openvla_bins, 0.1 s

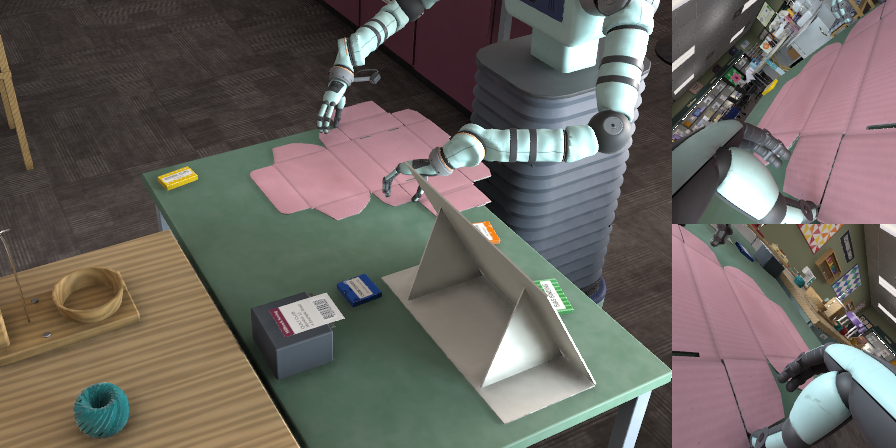R -14 -248 2160, -12 91 39, -45 30 -84, 51, tips 12 7 105, 18 71 105, 3 71 105. L 149 -67 1916, -25 76 60, 96 28 5, 48, tips 13 -10 104, 18 -70 106, 3 -70 105. Base. Camera 1901, 0 -81 -59

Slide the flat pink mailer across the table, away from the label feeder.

134 126 131 128 128 128 185 128 128 128 128 128 128 128 128 128 133 127 130 128 128 128 172 127 129 128 128 128 128 128 128 128 128 128 128
